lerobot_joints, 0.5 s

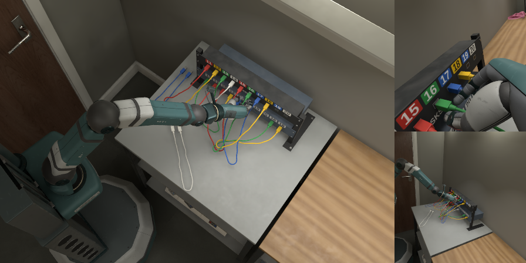R joints 21 33 99 -16 68, 742 -225 1007, 78 30 -55, 36 -93 0, 7, tips 16 32 123, 15 63 125, 7 44 64. Torso joints 573. Base. Camera 129 -672 2480, 25 30 -92, 75 -66 -1
{"j1.pos": 21.2, "j2.pos": 33.4, "j3.pos": 98.6, "j4.pos": -16.0, "j5.pos": 68.1, "grip.pos": 7, "thumb_x.pos": 16.3, "thumb_y.pos": 32.3, "thumb_z.pos": 123.3, "index_x.pos": 15.4, "index_y.pos": 63.4, "index_z.pos": 125.3, "middle_x.pos": 6.9, "middle_y.pos": 44.5, "middle_z.pos": 64.1, "t1.pos": 572.9, "forward.pos": 0.0, "left.pos": 0.0, "turn_left.pos": 0.0}

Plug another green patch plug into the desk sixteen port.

{"j1.pos": 21.3, "j2.pos": 33.4, "j3.pos": 98.6, "j4.pos": -15.9, "j5.pos": 68.0, "grip.pos": 0, "thumb_x.pos": 15.4, "thumb_y.pos": 36.9, "thumb_z.pos": 124.4, "index_x.pos": 16.4, "index_y.pos": 57.8, "index_z.pos": 125.4, "middle_x.pos": 5.9, "middle_y.pos": 43.9, "middle_z.pos": 74.1, "t1.pos": 572.9, "forward.pos": -0.1, "left.pos": 0.0, "turn_left.pos": 0.0}
